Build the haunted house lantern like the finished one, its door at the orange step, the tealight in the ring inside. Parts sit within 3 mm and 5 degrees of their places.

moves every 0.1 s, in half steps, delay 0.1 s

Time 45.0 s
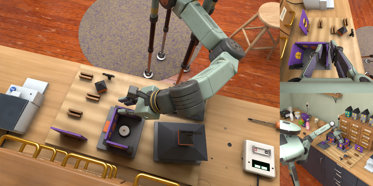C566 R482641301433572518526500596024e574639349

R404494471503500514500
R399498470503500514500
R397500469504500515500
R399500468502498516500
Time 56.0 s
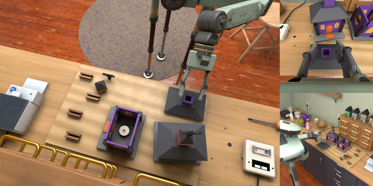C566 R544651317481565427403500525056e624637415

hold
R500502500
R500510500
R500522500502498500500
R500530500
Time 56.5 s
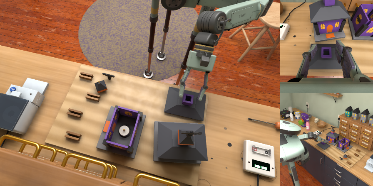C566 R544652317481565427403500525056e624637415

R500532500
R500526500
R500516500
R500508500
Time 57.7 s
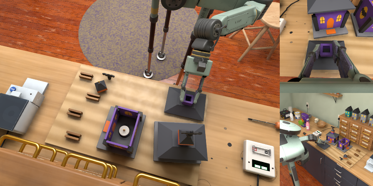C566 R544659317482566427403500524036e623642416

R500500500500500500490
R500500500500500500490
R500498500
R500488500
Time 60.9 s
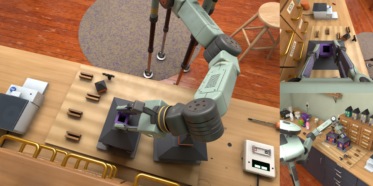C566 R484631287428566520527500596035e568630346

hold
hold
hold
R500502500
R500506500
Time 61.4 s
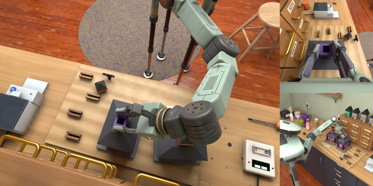C566 R484632287427566520527500596035e567630346

R498510500501500498500
R498510500
R500510500
R500512500
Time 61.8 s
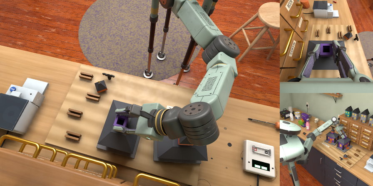C566 R483634287428566520527499596035e567631346

R500512500
R500512500
R500508502
hold
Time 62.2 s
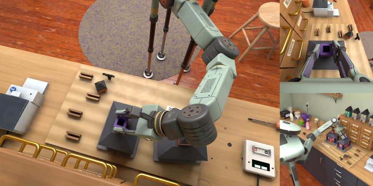C566 R483637287428566520527499596035e568633346

hold
hold
R500504500500500500516
hold
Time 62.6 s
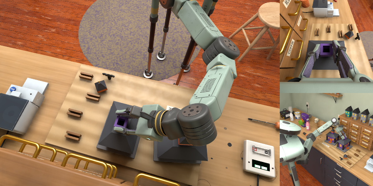C566 R483637287428566520527500596036e568633347

hold
hold
hold
hold
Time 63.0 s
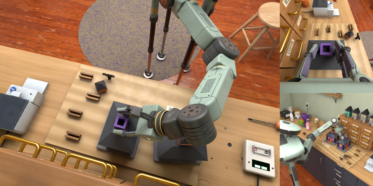C566 R483637287428566520527500596052e568633347

R500494498
R500482498
R499472502500500500508
R496466509500496500500
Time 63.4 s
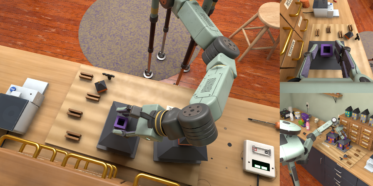C566 R483635287428566520527500596052e568632346

R490470517500488500500
R484482525500478500500
R481492532500470502500
R481498532501466504500
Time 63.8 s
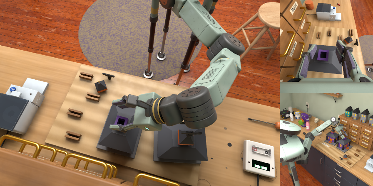C566 R481630291426566512515500599060e572631348

R481498532501462504500
R483498529500462502500
R483500529500462502500
R483502529500462502500
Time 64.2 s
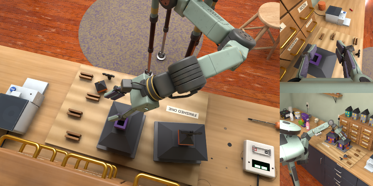C566 R477629298425565491487500599060e583632354

R483500529499462502500
R483500529499462502500
R481502530500460502500
R483502529500462502500
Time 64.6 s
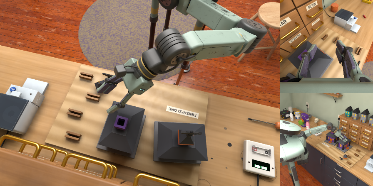C566 R472630305431564466456500590060e591623361

R483502529499462502500
R483502529499460502500
R483502529500460502500
R485504529500462502500
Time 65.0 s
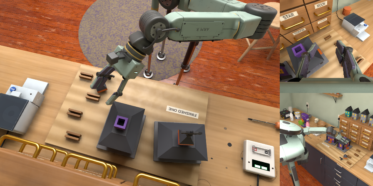C566 R469630310441562449435500576060e591612364

R485506529499462502500e461466485
R483506531499460502500e449480472
R483506529500460500500e436490461
R483506529500460500500e426502453
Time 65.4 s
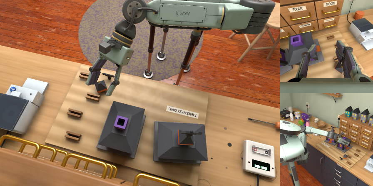C566 R466631317457561434416500554060e584604362

R483508529498460500500e418502453
R485508529498460500500e415478468
R485510531498460500500e413460481
R485510531498462500500e410464486
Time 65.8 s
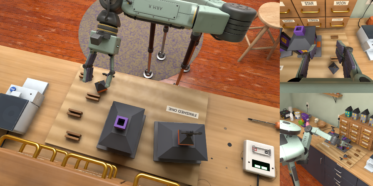C566 R462633323478560423404500528060e567602353

R485514529498462500500e404468489
R485516529498460499500
R487518528500460498500
R488518526500460500500
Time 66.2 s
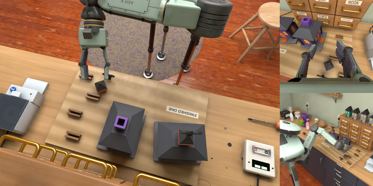C566 R459636329501558419400500499060e547595350

R489524523498462500500
R489530523498464499500e420490508
R490534519500470498500e432480517
R495536512500478500500e452488512
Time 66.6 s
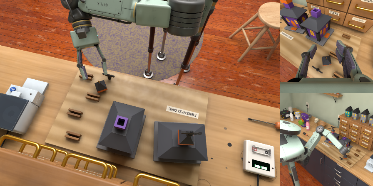C566 R457641334523557421404500472060e528594351

R498532507500488500500e474500503
R499518502
hold
hold
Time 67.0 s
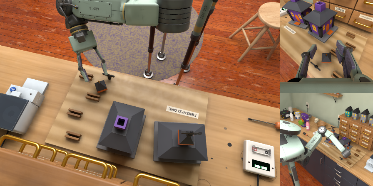C566 R456647335530557423407500464060e521592352

hold
R500516500
R500534500
R500556500
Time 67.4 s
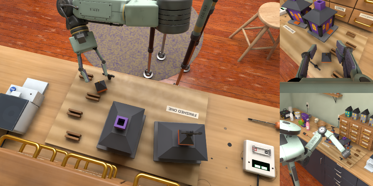C566 R456649335529557423406500465060e521593352

R500568500500500502500
R500566500
R500552500
R500536502
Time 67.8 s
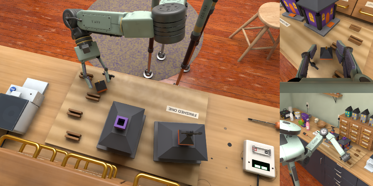C566 R456662335529557423407500465060e518599349

R500522500
R500508500
hold
R500500500500500500460
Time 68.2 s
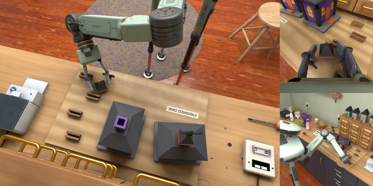C566 R456666335529557423406500465060e517602348

R500500500500500500460
R500500500500500500460
R500500500500500500460
R500500500500500500460
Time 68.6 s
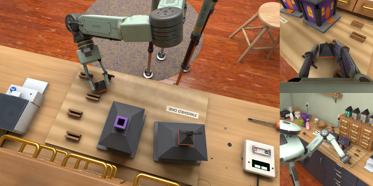C566 R456666335529557423406500465042e517602348

R500500500500500500460
R500500500500500500490
R500500500500500500490
R500498500500500500490
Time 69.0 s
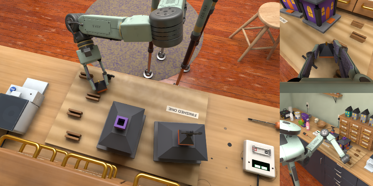C566 R456666335529557423406500465041e517602348

R500488500
R502472500
R501446498500506500500
R502424493500512500500
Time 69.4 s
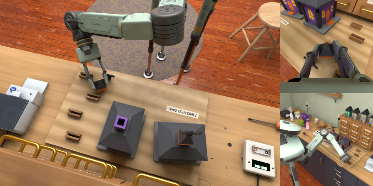C566 R456660335527558423406500466041e519598349

R508410483500518500500
R514402474500524500500e579454517
R521406462500528498500e594486505
R528416449498528499500e602500503
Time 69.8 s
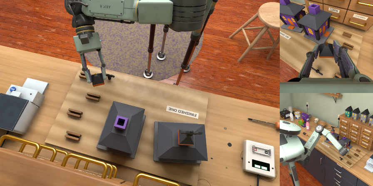C566 R459640330514558420402500482041e535591352

R535430435498526500500e607518499
R543440425498526500500e609536497
R547456418500528500500e611542505
R551466410498528500500
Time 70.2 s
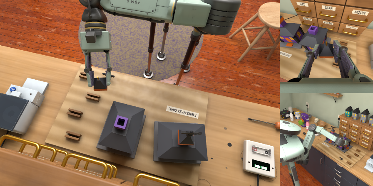C566 R466628317500558418400500500041e552594352

R553476410498528500500
R553484408498528500500
R550492413500524500500
R543498427498518500500
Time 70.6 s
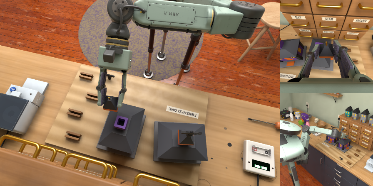C566 R478623298484558420402500520041e574603356

R529510451498510500500
R516518473500504500500
R504514491
hold
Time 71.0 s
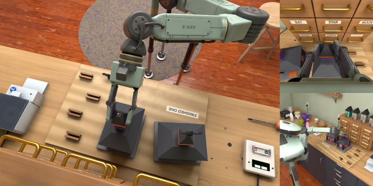C566 R483625288478558421404500526041e582610358

hold
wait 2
R500504500500502500500
R500508500
R500512500
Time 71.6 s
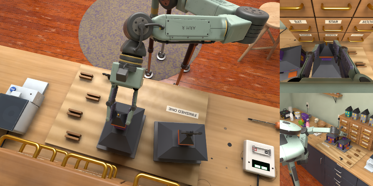C566 R483626289478558421404500527041e582611358

R500512500
R500512500
R500512500
R500512500
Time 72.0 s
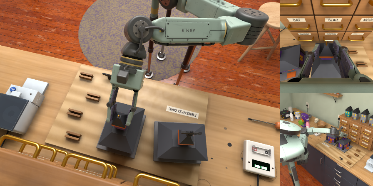C566 R483628289478558421404500527041e582612358

R500512500
R500512500
R500512500
R500510500
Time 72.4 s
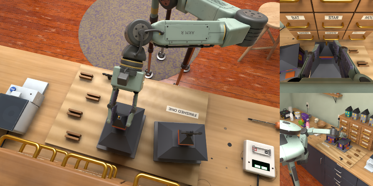C566 R483631289478558421404500527041e583613357

hold
hold
R500504500501500498517
hold
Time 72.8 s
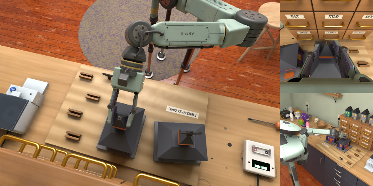C566 R483632289478557421404500527041e583614357

hold
hold
hold
hold
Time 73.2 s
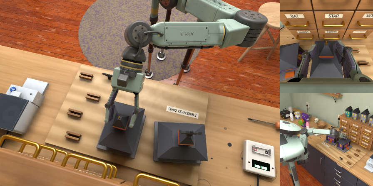C566 R483632289478558421404501527058e583613357

R500494500
R500482500
R500462500
R500438500
R500426500500500500466
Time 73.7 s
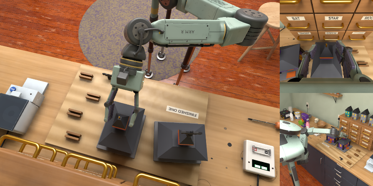C566 R483628288478558421404501527058e582612357

R499430502500502500500
R495448514500506500500
R491470535500514500500
R485488555498522500500
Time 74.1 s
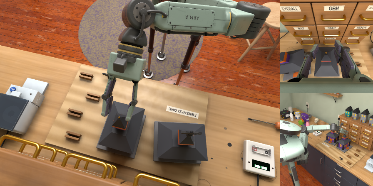C566 R482615290477558422404501529045e580606359

R482500560498530500500
R481504563500538500500
R483508562502540500500
R481510565500540502500
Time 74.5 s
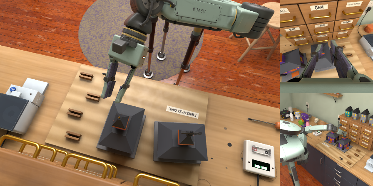C566 R478613304458558430414501552024e588612362

R481512563500540502500
R481516565500540500500
R483520562500540500500
R482524560502540500500
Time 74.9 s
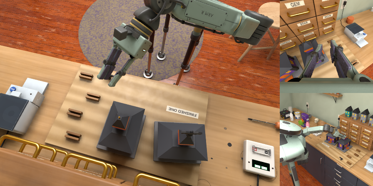C566 R475616316442557443430501572024e592619363

R482528558502542500500
R484534558500542500500
R485540555500540502500
R486544549502540500500
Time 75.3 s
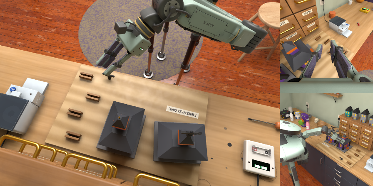C566 R472622329427557462455501589024e594631363

R489548544502540500500
R490554540502540500500
R491556535500540500500
R493558531500540500500
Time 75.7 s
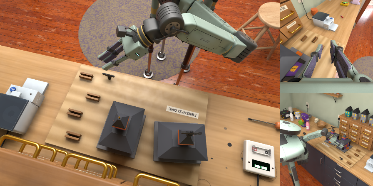C566 R469632339419557485482500598024e593646362

R494562524500540500500
R497566519500540500500
R498568515500536500500
R499566511500530498500
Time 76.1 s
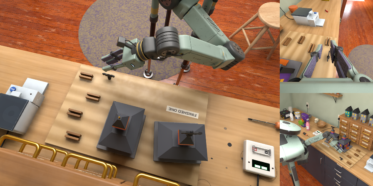C566 R468647345419557512515500599024e588663363

R497554505500518498500
R499538502
R502518500500502500500
hold
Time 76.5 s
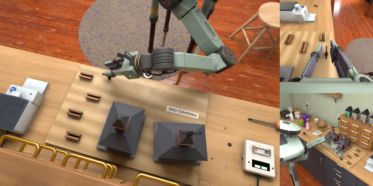C566 R467657346421557521526500597024e587669364

R500500500
hold
R500506500
R500518500501500498500
R500530500
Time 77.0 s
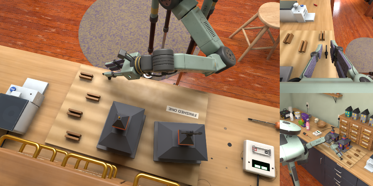C566 R467658346421557522527500596024e587670365

R500536498
R500534500
R500526500
R500514500
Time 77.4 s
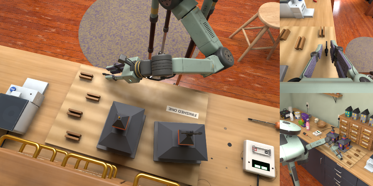C566 R467665346421558522527499596024e587673367

R500506500
hold
hold
R500500500500500500476
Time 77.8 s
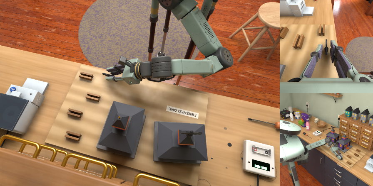C566 R467667346421558522527499596024e587674368

hold
hold
hold
hold
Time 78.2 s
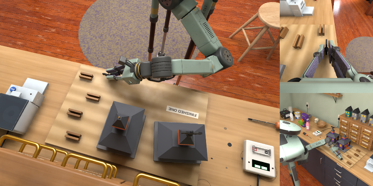C566 R467667346421558522527500596008e587674368

hold
hold
hold
R500494500
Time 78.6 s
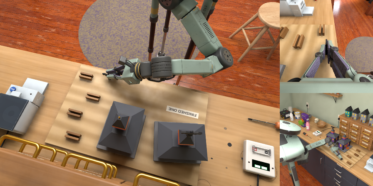C566 R467667346421558522527499596005e587674368

R500482500
R500464500500496500500
R500444498500486500500
R501432496498476500500
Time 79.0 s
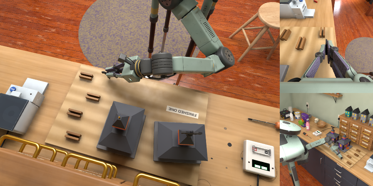C566 R467659345421558519522499597005e587670365

R502430491498470500500
R503432487500464502500
R502436485500464502500
R504436484500464502500
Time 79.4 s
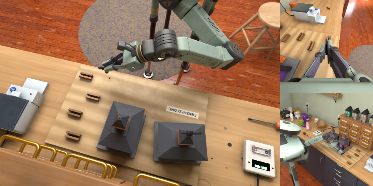C566 R468647343418558501501500600005e591661364

R505438480500464500500
R506438474500462500500
R507440471500462502500
R510442466500462502500
